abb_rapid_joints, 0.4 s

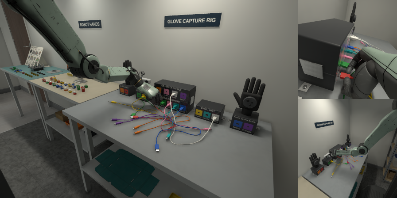R joints -9 27 51 -47 -74 123, 713 -59 35, 39 -9 -92, -9 -99 6, 4, tips 21 37 130, 24 67 133, 8 54 76, -13 52 68. Torso joints 744. Base. Camera -70 -559 467, 74 53 -40, 59 -81 1
MoveAbsJ [-9.1,27.0,51.5,-47.4,-73.5,123.5], vmax, fine, tool0;
g_MoveTo 4.0;
Set_thumb [20.6,37.2,129.6];
Set_index [24.4,66.7,133.3];
Set_middle [8.4,54.0,75.8];
Set_ring [-13.4,51.8,67.7];
Set_torso [744.2];
Set_base [0.0,0.0,0.0];

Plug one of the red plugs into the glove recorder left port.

MoveAbsJ [-9.0,28.2,49.4,-47.1,-73.1,124.4], vmax, fine, tool0;
g_MoveTo 0.0;
Set_thumb [25.2,64.2,113.8];
Set_index [30.9,39.0,112.2];
Set_middle [8.4,53.8,76.5];
Set_ring [-13.4,51.2,67.8];
Set_base [0.1,0.0,0.0];
